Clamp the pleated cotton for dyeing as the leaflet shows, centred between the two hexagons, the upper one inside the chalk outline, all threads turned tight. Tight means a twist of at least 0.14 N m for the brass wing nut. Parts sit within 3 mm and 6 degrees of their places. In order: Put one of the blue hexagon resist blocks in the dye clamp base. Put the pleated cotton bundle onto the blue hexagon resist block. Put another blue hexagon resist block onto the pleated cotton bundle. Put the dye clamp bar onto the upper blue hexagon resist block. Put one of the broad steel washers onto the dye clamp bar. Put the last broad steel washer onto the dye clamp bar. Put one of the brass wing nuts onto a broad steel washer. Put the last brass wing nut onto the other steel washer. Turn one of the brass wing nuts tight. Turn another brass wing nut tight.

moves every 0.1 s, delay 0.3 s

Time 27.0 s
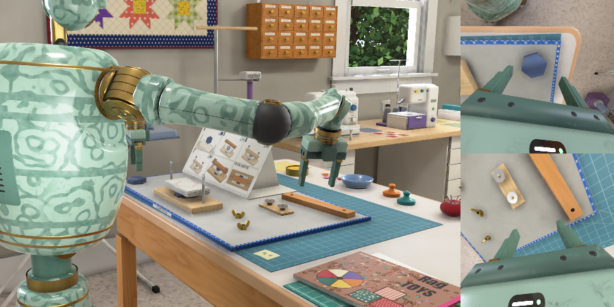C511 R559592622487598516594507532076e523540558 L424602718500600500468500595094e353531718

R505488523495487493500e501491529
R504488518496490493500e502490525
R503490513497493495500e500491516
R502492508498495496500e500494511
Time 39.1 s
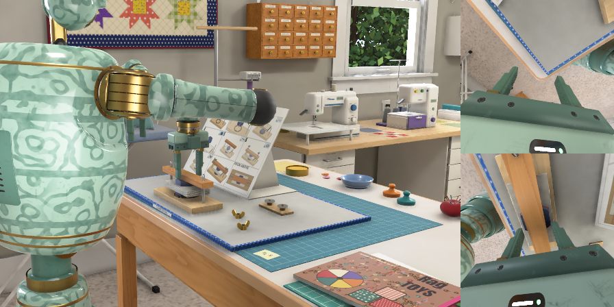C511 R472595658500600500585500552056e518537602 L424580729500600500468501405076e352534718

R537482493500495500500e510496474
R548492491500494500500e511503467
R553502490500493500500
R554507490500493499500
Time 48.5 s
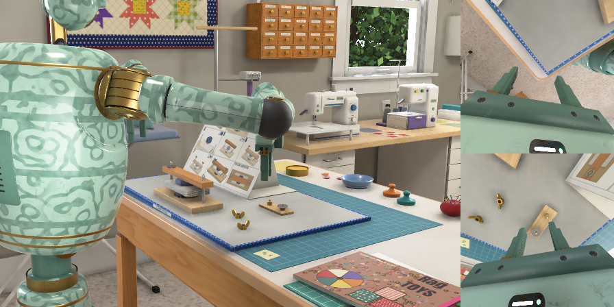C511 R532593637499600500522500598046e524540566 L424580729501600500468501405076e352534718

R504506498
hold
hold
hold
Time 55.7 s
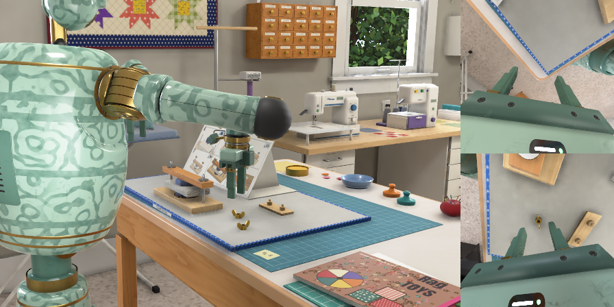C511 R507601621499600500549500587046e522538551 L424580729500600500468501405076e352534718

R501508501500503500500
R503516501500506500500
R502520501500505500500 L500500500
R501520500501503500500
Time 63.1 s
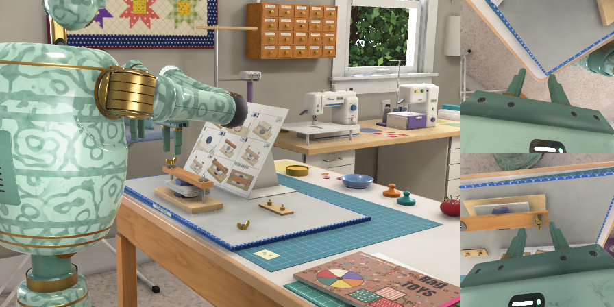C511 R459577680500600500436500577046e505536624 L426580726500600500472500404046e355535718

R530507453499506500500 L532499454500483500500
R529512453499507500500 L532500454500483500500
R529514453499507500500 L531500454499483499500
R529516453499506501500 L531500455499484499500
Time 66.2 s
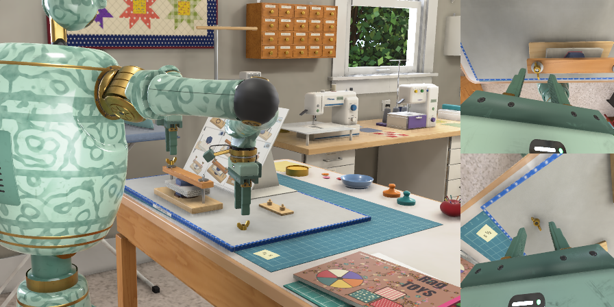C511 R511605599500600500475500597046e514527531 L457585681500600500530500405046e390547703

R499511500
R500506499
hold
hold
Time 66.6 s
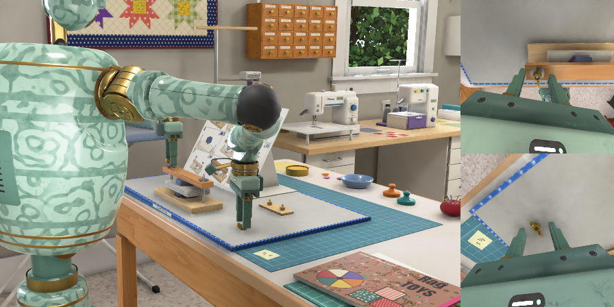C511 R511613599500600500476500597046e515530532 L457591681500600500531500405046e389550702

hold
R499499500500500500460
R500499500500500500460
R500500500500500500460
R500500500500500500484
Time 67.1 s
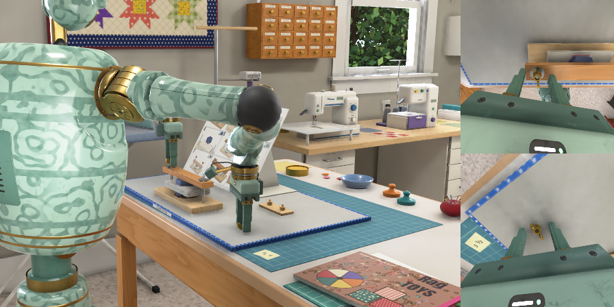C511 R511614598500600500476500597046e515530532 L457591681500600500531500405046e389550702

hold
hold
R499494500
R499483501
R498478503500495500500
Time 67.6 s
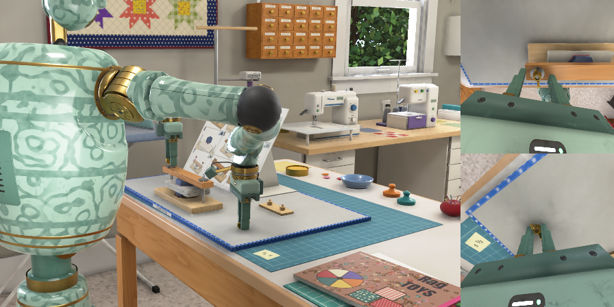C511 R511614598500600500476500597016e515530532 L457591681500600500531500405046e389550702

R497483504500487500500
R496489506500483500500
R495491508500482500500 L500500500
R495491508500481500500
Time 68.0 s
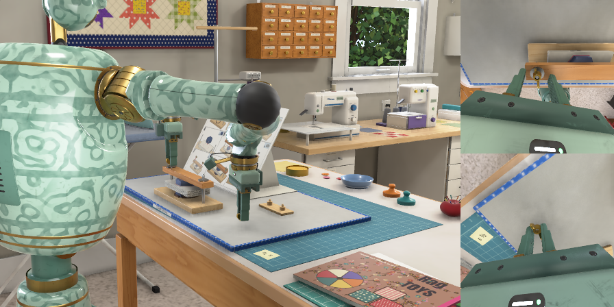C511 R510607600500600500467500594016e514528531 L457590681500600500531500405046e389550702

R495492508500481500500
R494492509500481500500
R494493509500481500500
R494493509501482500500
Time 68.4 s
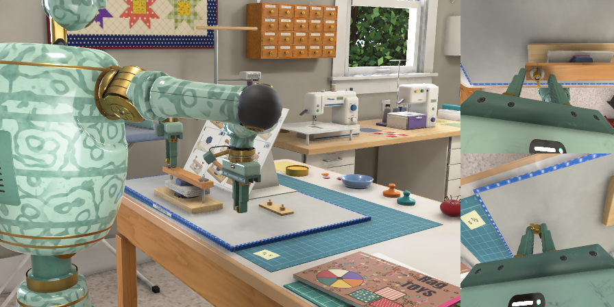C511 R508603603500600500442500582016e516530534 L457591681500600500531500405046e389550702

R495493509501482500500
R494493509500481500500
R494494509500481500500
R494494509500481500500
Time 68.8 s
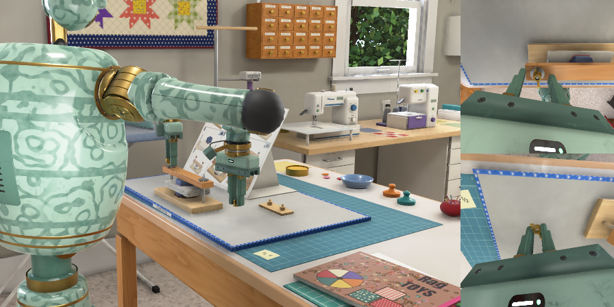C511 R506600607499600500422499562016e517532537 L457591681500600500531500405046e389550702

R495493509500481499500
R494493509500482500500
R494494509500482500500e504502511
R494494509500481500500
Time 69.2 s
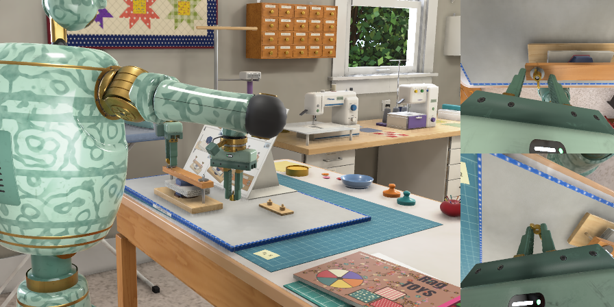C511 R504597611500600500407500537016e519536541 L457591681500600500531500405046e389550702

R494494509500481500500
R494495509500482500500
R494494509501482500500
R494493510501481500500
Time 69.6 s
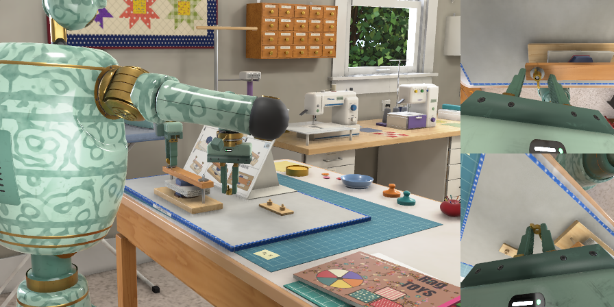C511 R501595615500600500400500509016e521537546 L457591681500600500531500405046e389550702

R494494510500481500500
R494494509500481500500
R494494509500482500500
R494494509500482500500
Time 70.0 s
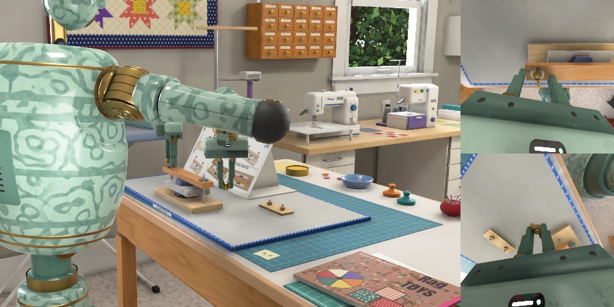C511 R499592620500600500402500481016e522539551 L457591681500600500531500405046e389550702

R494495510500481500500
R494495510500481500500
R494494509500482500500
R494494509500482499500
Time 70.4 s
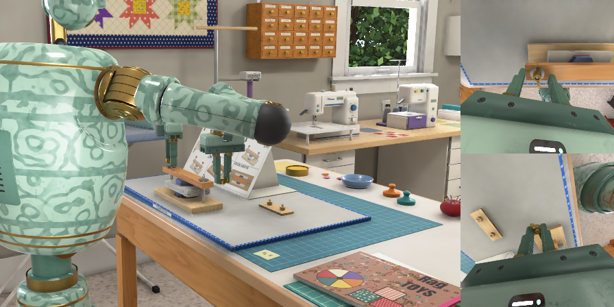C511 R497590624500600500411500454016e523541557 L457591681500600500531500405046e389550702

R494494509500481500500
R494494510500481500500
R494494510501481500500
R494495509501481500500
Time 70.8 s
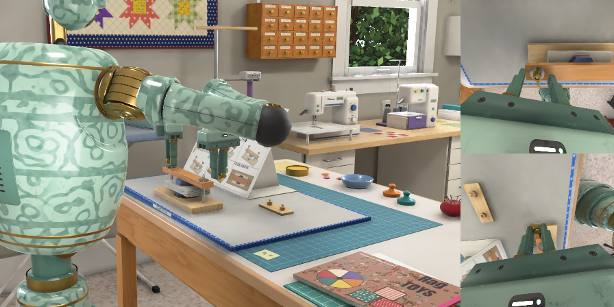C511 R494588628500600500428500431016e523543563 L457591681500600500531500405046e389550702

R494495509500482500500
R494495510500482500500
R493495510500481500500
R494495510500481500500
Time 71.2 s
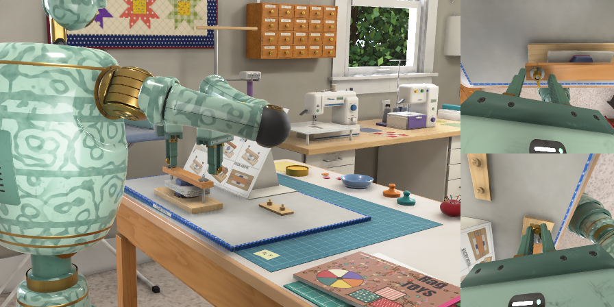C511 R492586633500600500450500413016e524544569 L457591681500600500531500405046e389550702

R494496510500482500500e496514516
R494499509501482500500e491526516
R495503507501483499500e489531513
R497504504500488499500e491524509
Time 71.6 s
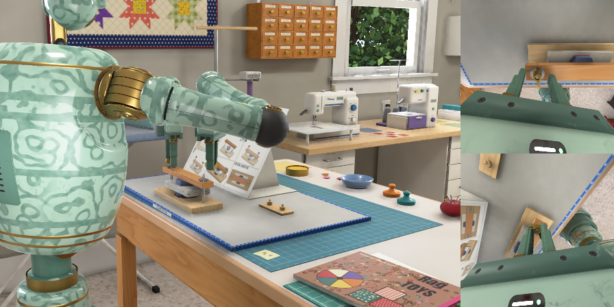C511 R489584637499600500477500403016e523547576 L457591681500600500531500405046e389550702

Re495511504
R500500500500499500500
hold
hold
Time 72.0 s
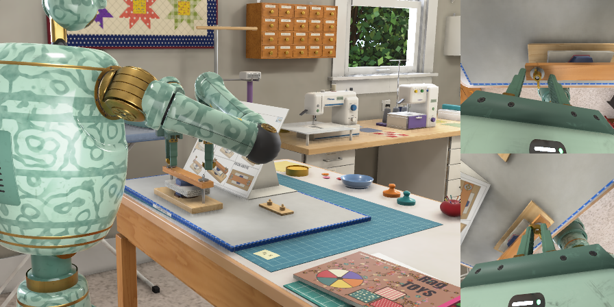C511 R488585639500600500494500400016e519557580 L457591681500600500531500405046e389550702

R492501500
R486503500
R488503500
R494503499
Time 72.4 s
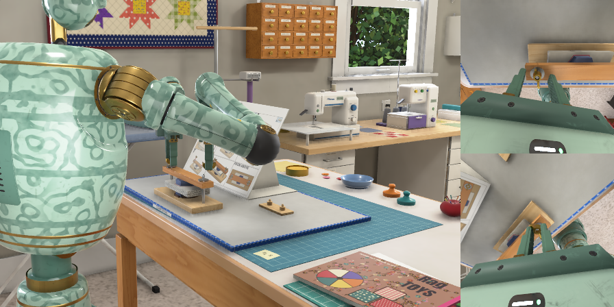C511 R487585639499600500494500400016e519557580 L457591681500600500531500405046e389550702

R498505499
R499507500
R499508500
R500507500
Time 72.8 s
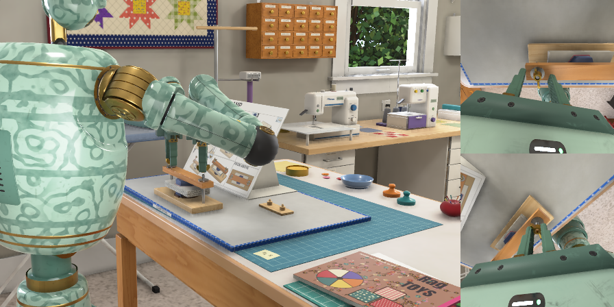C511 R484587639500600500494500400016e518558581 L457591681500600500531500405046e389550702

R500506499
hold
hold
R499499500
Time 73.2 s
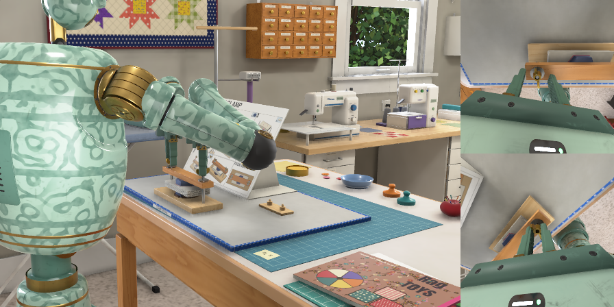C511 R484590639500600500494500400016e517561581 L457591681500600500531500405046e389550702

L499499500500500500460
L499500500500500500460
L499500500500500500466
hold
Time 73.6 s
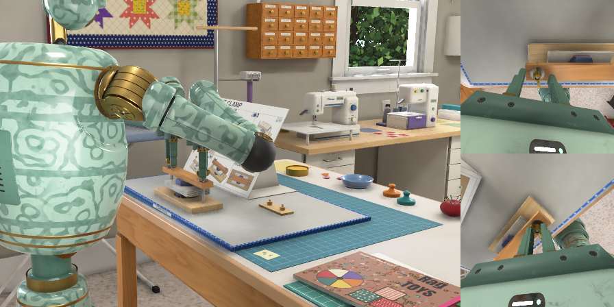C511 R484590639500600500494500400016e517561580 L457591681500600500531500405034e389550702

R499499500500503499500 L500500500500504500500
R499499500500523500500 L500500500500523500500
R499499500500544500500 L500500500500544501500
R500499500500554500500e507486500 L500500500500554501500
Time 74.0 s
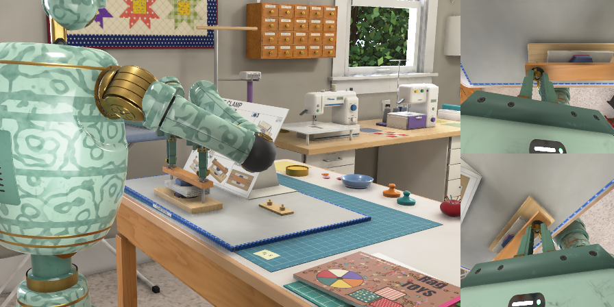C511 R484590639500600500493500400016e517561581 L457591681500600500529500404016e389550702

R500499500500555501500 L500501500500556500500e498481507
R500499500500555501500 L500501500500556500500
R500499500500556500500 L500501500501555500500
R500499500500556500500 L500501501501555500500
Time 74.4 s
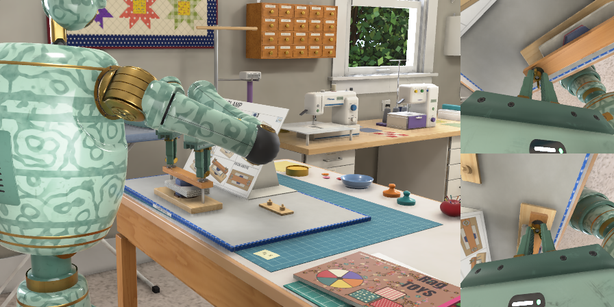C511 R484590639500600500427500431016e520556580 L457591681500600500457500410016e389544705

R500499500500555500500 L500501501501556501500
R500499500500555501500e502490501 L500501501501556500500
R500499500499555501500 L500501501500555500500
R499499500499556500500 L500501501500555500500
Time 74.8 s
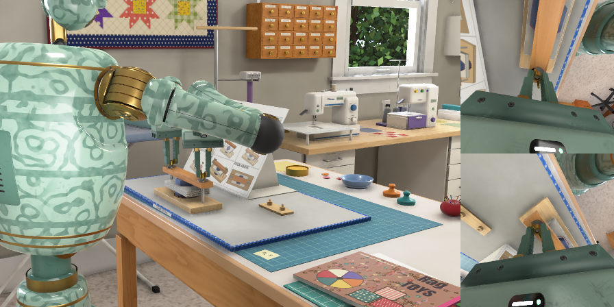C511 R484590639500600500400500508016e522549580 L457591681500600500404500472016e389536706

R499499500500556500500 L500500501501556500500e501490500
R500499500500555500500 L501500501501556500500
R500499500500555500500 L501500500501555500500
R500499500500556500500 L501500500501555500500
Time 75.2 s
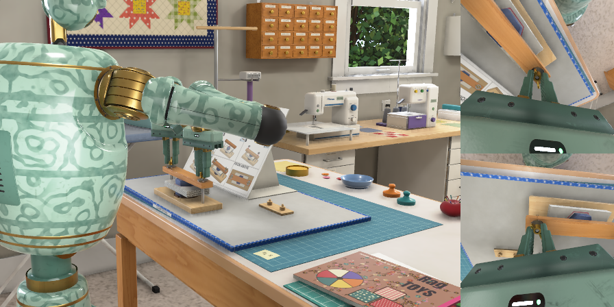C511 R484590639500600500439500580016e523544580 L457591681500600500415500552016e389531707

R500499500500556501500 L501500500501556500500
R500499500500555501500 L501500500500556500500
R500499500500555500500 L501500500500556500500
R500500500500556500500e501492501 L501500500501556500500
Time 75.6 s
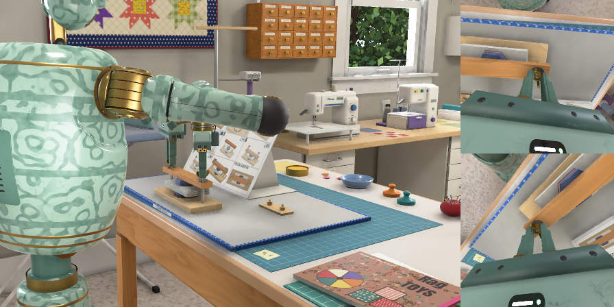C511 R484590639500600500519500598016e524539580 L457591681500600500481500598016e389526706

R500500500500556500500 L501500500501556500500
R500500500500555500500 L501500499500556500500
R500500500500555500500 L501500499500555500500
R500500500500556501500 L501500499500555500500e503496498
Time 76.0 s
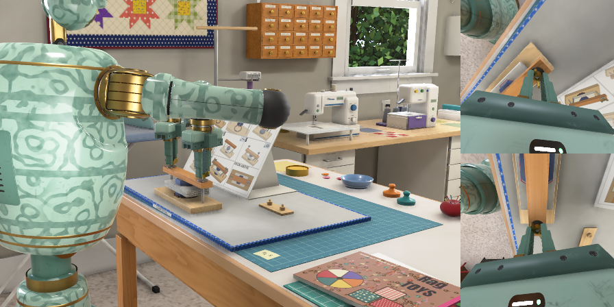C511 R484591639500600500585500552016e525535580 L457591681500600500561500579016e390521706

R500500500500556501500 L501500499500556500500
R500500500500555500500 L500500499500556500500
R500500500500555500500 L500500499501556500500
R500500500500556500500 L500500499501556501500
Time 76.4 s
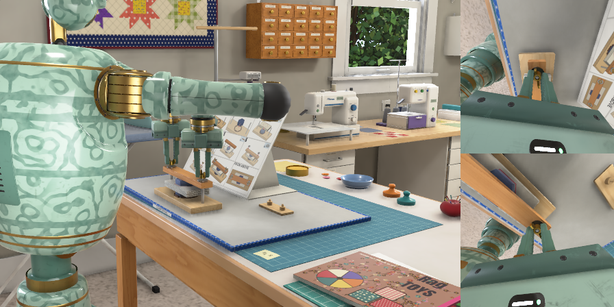C511 R483591639500600500596500471016e525531580 L457591681500600500600500508016e390518705

R500500500500556500500e500495501 L500500499500556501500
R500500500500555500500 L500500499500555501500
R501500500500552500500 L500500499500551501500
R501500500500533500500 L500500499500533500500
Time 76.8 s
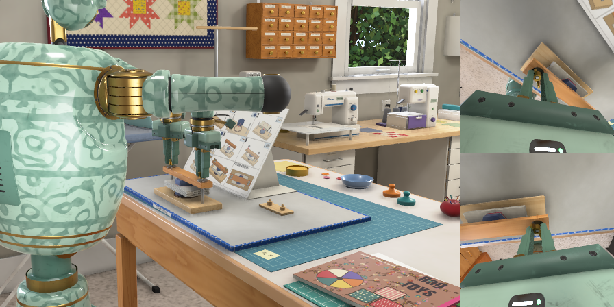C511 R483591639500600500543500410016e525527581 L457591681500600500572500431016e391515704

hold
hold
hold
R500500500500500499538 L500500499500500500538
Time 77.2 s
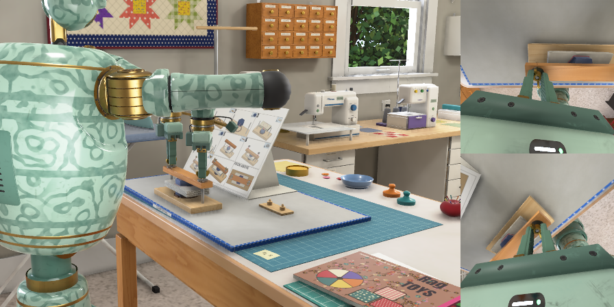C511 R483591639500600500494500400016e525525581 L457591681500600500531500405016e391514704

hold
R500500500500499500500
hold
hold
hold
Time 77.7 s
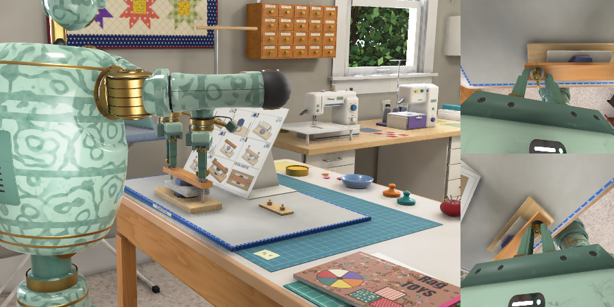C511 R483591639500600500494500400016e525525581 L457591681500600500531500405054e391514704

hold
hold
R500499499500488500500 L500500500500487500500
R500499499500465500500 L500500500500465500500
R500500500500450500500 L500500500500450500500
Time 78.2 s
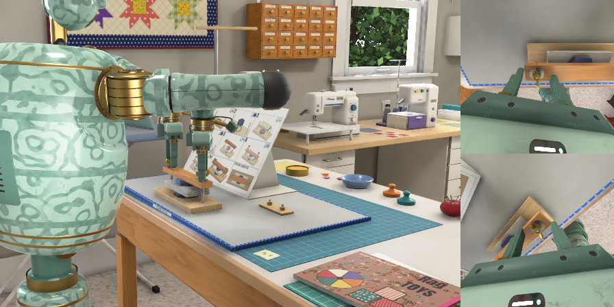C511 R484591639500600500495500400054e525525581 L457591681500600500531500405054e391514704

R499500500501445500500 L499499500500445500500e497507503
R499500500500444500500 L499499500500445500500
R500500500500444500500 L499500499500445499500
R500500500500445500500 L500500499500444499500
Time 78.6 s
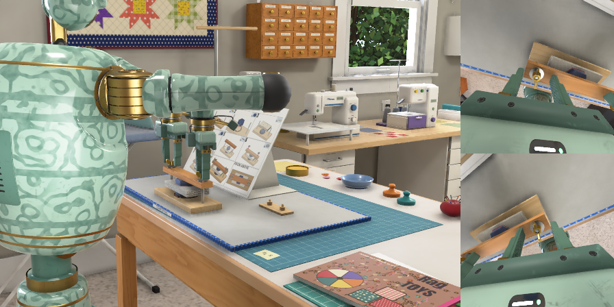C511 R484591639500600500547500412054e525528581 L457591681500600500576500435054e391516704

R500499499500445500500 L500500500500444500500
R499499500500445500500 L500500500500445500500
R500500500500444500500 L499499500500445499500
R500500500500444500500 L499499499500444499500e497511503
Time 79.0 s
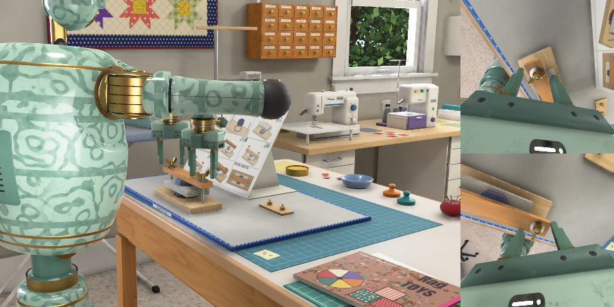C511 R484591639500600500597500476054e525532580 L457591681500600500599500513054e391518705

R499500500501445499500 L499500500500444499500
R499500500501445499500 L500500500500445499500
R499499499500445500500e498512500 L500500500500445500500
R500499499500444500500 L500500500500444500500
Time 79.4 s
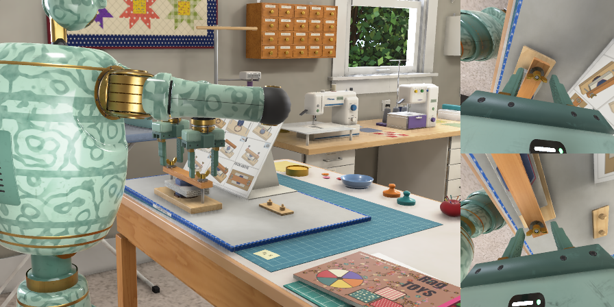C511 R484591639500600500582500557054e525535580 L457591681500600500557500582054e390523706

R500500500500444500500 L500499499500445499500
R500500500500445499500 L499499499500445499500
R500500500500445499500 L499500500500444500500
R499500499500445500500 L500500500500444500500
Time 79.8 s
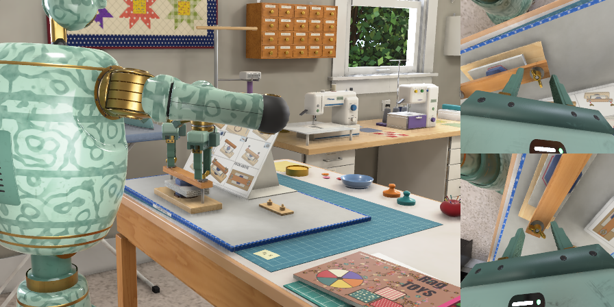C511 R484590639500600500513500599054e524540580 L457591681500600500477500597054e389526706

R500500499500445500500 L500500499500445500500
R500499500501444500500 L500499499500445499500e499515500
R499499500501444500500 L499500500500445499500
R499500500500445500500e496515500 L499500500500445500500
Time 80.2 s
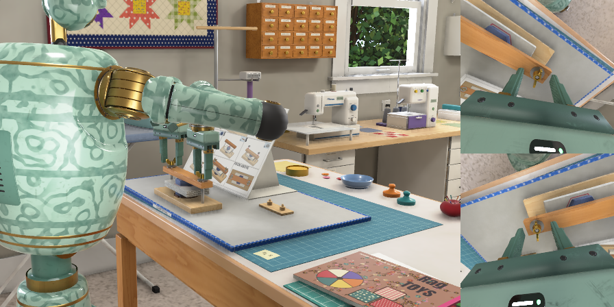C511 R484591639500600500435500576054e523544580 L457591681500600500412500548054e389531706

R500500500500445500500 L500500500500444500500
R500500500500445500500 L500500499500444500500
R500500500500445499500 L499500499500445500500
R500500500500444499500e495515501 L499499500500445499500
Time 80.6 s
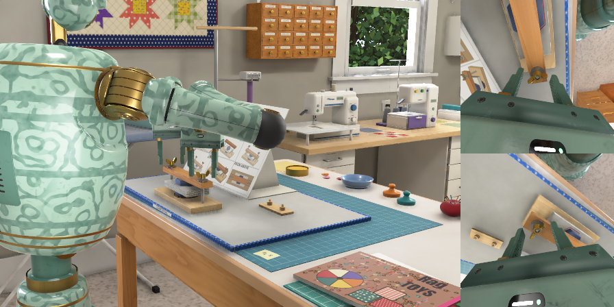C511 R484591639500600500400500503054e522550580 L457591681500600500406500467054e389537706

R499500499500444500500 L500500500500445499500
R499499499500447500500 L500500500500447500500
R500499500500451500500 L500500499500450500500
R500500500500458500500e493514501 L499500499500457500500e501523492
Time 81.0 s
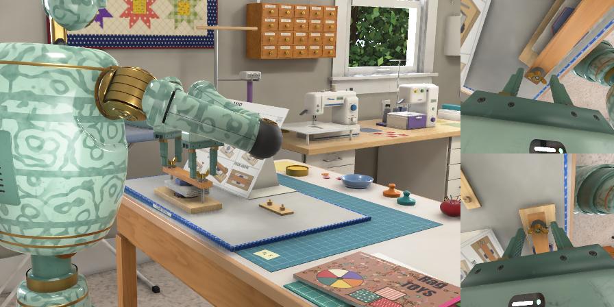C511 R484591639500600500431500427054e519556580 L457591681500600500462500408054e388543705

R500500500500475500500 L499500499500475500500
hold
hold
hold
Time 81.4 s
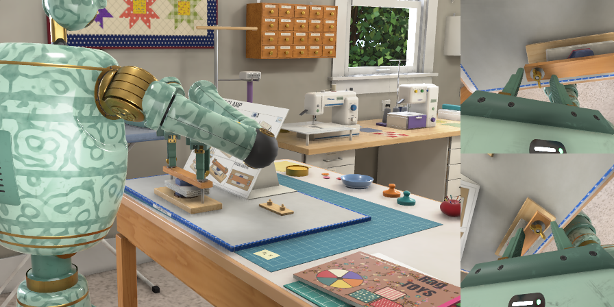C511 R484591639500600500492500400054e517561581 L457591681500600500529500404054e389550702

hold
hold
R499500498
hold
hold
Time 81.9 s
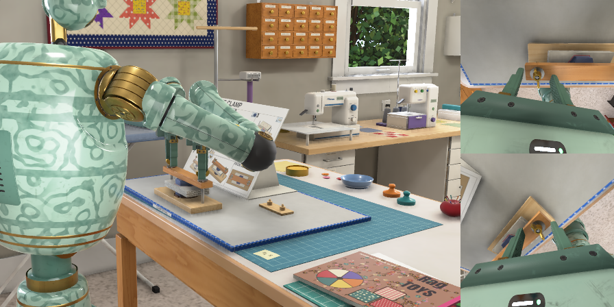C511 R484591639500600500494500400054e517561581 L457591681500600500531500405054e389550702

R500499500500500500460 L500499500500500500460
R500499500500500500460 L500499500500500500460
R500500500500500500460 L499500500500500500460
R500500500500500500480 L499500500500500500483
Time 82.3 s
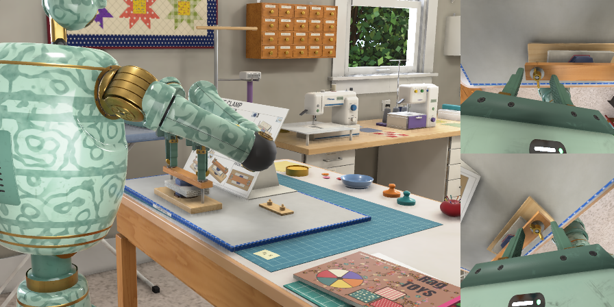C511 R484591639500600500494500400051e517561581 L457591681500600500531500405042e389550702

hold
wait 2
R500500500500514499500 L499500500500514500500
R500500500500537500500 L499500500500537500500
R500500500500551500500 L499500500500552500500
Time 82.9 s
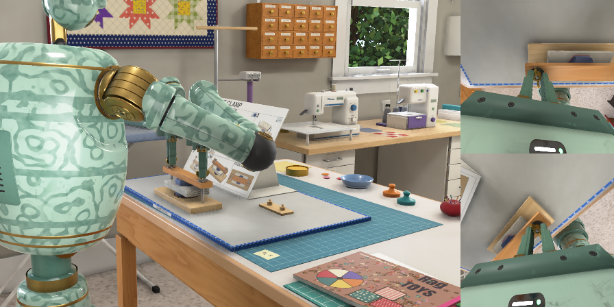C511 R484591639500600500494500400015e517561581 L457591681500600500531500405016e389550702

R500500500500555500500 L500500500500556501500
R500500500500555500500e505488499 L500500500500556501500
R500500500500556500500 L500500500501556500500
R500500500500556500500 L500500500501555500500
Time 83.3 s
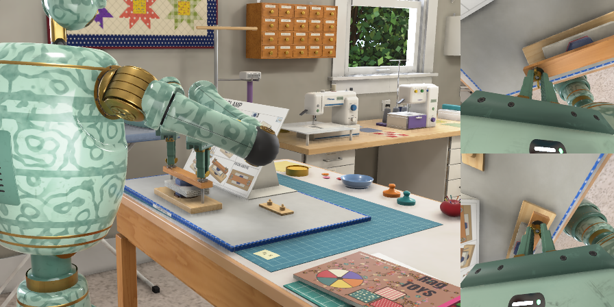C511 R484591639500600500442500419015e520555580 L457591681500600500474500403016e389545704

R500500500500555500500 L500500500500555501500
R500500500500555500500 L500500500500556501500
R500500500500556500500 L500500500501556500500
R500500500500556500500e502491500 L500500500501555500500
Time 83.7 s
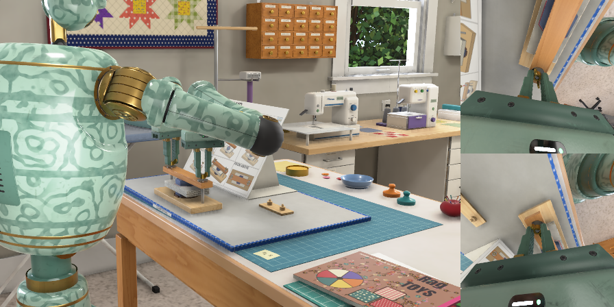C511 R484591639500600500401500489015e522549579 L457591681500600500411500454016e389538706

R500500500500555500500 L500500500500555500500
R501500500500555501500 L500499500500556500500
R501500500500556501500 L500499500501556501500
R501501500500556500500 L500499500501555501500
